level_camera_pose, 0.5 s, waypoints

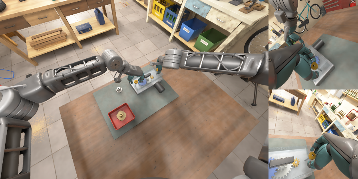R 161 491 391, 0 100 -1, 13 1 99, 33, tips 15 22 124, 23 71 125, 6 71 125, -10 40 66. L 9 489 298, 0 100 0, -96 0 -28, 33, tips 15 -23 124, 24 -71 125, 6 -71 125, -10 -41 66. Base. Head -8 64. Camera 598, 0 90 44, 100 0 0
R540623348500600499513501599033t500500500i500500500m500500500r500500500 L502622325500600500404500472033t500500500i500500500m500500500r500500500 B500500500 E500500

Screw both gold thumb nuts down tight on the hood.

R540622348500600499446500584034t500499500i500500501r500500499 L503622324500600500445500417033
